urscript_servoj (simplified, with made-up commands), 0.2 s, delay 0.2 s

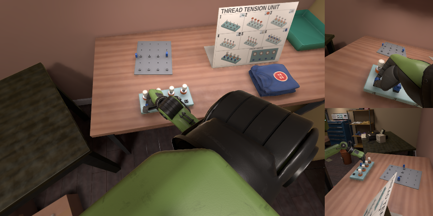R joints -19 15 127 -63 53, 413 -213 56, 27 29 -92, 82 -57 6, 0, tips 15 37 124, 16 55 125, 6 45 63, -10 42 56. Torso joints 744. Base. Head -40 62. Camera 99 -42 680, 36 -30 -88, -64 -77 0
servoj([-0.3364, 0.2673, 2.2206, -1.1058, 0.9312])
rq_move(255)
set_thumb([0.015, 0.037, 0.124])
set_index([0.016, 0.055, 0.125])
set_middle([0.006, 0.045, 0.063])
set_ring([-0.010, 0.042, 0.056])
set_torso([0.744])
set_base([0.000, 0.000, 0.0000])
set_head([-0.6983, 1.0819])

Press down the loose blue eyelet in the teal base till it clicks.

servoj([-0.3595, 0.2659, 2.1723, -1.0143, 0.9866])
set_thumb([0.018, 0.062, 0.114])
set_index([0.021, 0.031, 0.114])
set_ring([-0.010, 0.043, 0.056])
set_head([-0.6968, 1.0819])
